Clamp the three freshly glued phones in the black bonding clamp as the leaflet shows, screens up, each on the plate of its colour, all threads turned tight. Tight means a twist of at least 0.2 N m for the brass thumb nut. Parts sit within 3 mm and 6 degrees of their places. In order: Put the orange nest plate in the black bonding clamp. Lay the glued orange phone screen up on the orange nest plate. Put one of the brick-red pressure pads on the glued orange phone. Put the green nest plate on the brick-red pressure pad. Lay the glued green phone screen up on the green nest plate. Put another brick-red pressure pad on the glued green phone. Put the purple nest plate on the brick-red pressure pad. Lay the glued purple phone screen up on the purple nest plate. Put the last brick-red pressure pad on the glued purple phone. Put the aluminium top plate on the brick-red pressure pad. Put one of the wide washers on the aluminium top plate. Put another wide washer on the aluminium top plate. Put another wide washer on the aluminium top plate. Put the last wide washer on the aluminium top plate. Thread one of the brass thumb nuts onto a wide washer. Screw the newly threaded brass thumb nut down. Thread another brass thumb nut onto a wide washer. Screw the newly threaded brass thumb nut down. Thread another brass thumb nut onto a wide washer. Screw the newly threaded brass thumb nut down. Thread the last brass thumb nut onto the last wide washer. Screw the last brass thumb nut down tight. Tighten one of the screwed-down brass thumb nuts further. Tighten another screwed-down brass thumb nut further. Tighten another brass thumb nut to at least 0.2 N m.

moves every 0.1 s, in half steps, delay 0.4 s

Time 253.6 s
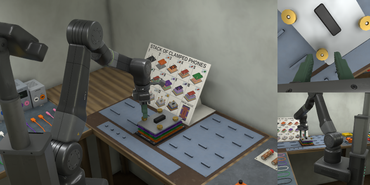C528 R494735639500600500534500406039e448617585

R535498455500382500500
R530498459499382499500
R527500465500382497500
R520504472501382499500
R514508478500380500500
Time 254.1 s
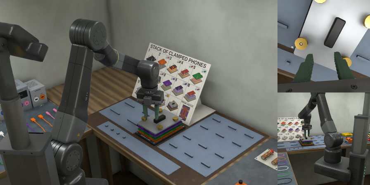C528 R502735629500600500599500487039e452616581

R507516487499380499500
R503522494499382499500
R500522497500382500500
R497518497500382500500
R497512497500382500500
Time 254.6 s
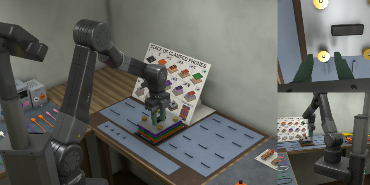C528 R509736622500600500565500576039e455616579

R499508499501390499477
R499504499501430499500
R499500499500474500500
hold
hold
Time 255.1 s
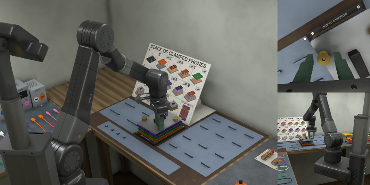C528 R509742621500600500462500593039e457618581

hold
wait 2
R499498499500550500500
R499498499500600500500
R499498499500618500500
R499498499500620500500
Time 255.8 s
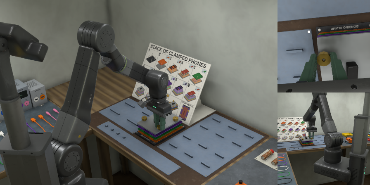C528 R509742622500600500435500576024e457618582

R499498499500622500500
R497498500500622500500
R497498500500620500500
R497498500500620500500
R497498500500622500500
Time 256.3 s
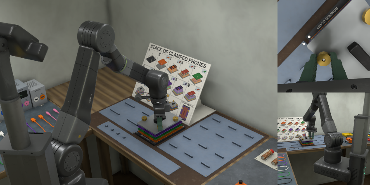C528 R509742621500600500521500598024e458618582

R497498500500622500500
R497498500500620500500
R500498500500620500500
R500498500500622500500
R500498500500622500500
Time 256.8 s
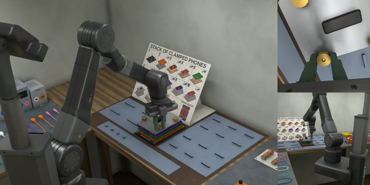C528 R509743621500600500594500534024e457618582

R500498500500620500500
R500498500501620499500
R500498500501622499500
R500498500500622500500
R500498500500620500500
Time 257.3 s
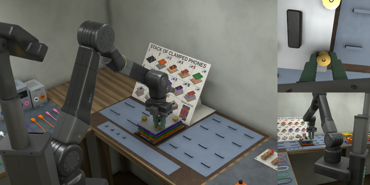C528 R509743621500600500563500423024e458618582

R499498499500620500500
R499498499499622499500
R499498499499622499500
R499498499500622500500
R499498499500620500500
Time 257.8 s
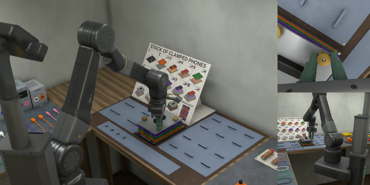C528 R509743621500600500458500409024e458618582

R499498499500620500500
R499498499500614500510
R499498499500572500509
R499498499500526500500
hold
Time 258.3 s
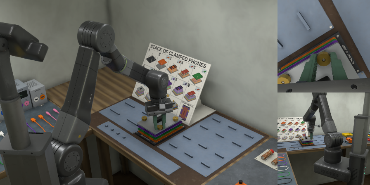C528 R509743622500600500401500487024e458618582

hold
hold
R497498497500450500500
R497498497500400500500
R499498499501380499500
